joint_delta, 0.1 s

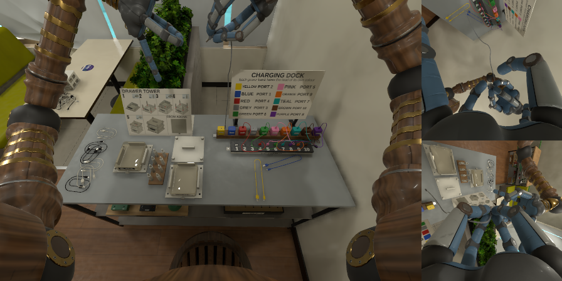R joints 40 89 -55 102 119 -82 23, 627 -13 689, -4 74 -67, 71 49 50, 11, tips 0 -18 179, 13 0 179, 1 12 179, -16 -1 179. L joints 41 73 -46 99 112 -90 -105, 670 88 643, -3 -82 -57, 96 13 -24, 40, tips 0 30 163, 146 0 157, 0 -29 163, -146 0 157. Torso joints 511. Base. Head 0 54. Camera 113 0 886, 58 0 -81, 0 -100 0

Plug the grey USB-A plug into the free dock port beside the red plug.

R526534486531468526596490t500505497i492497496m498495497r508499496 L522431491483523526567500t500500500i500500500m500499500r500500501 B500500500 E500500
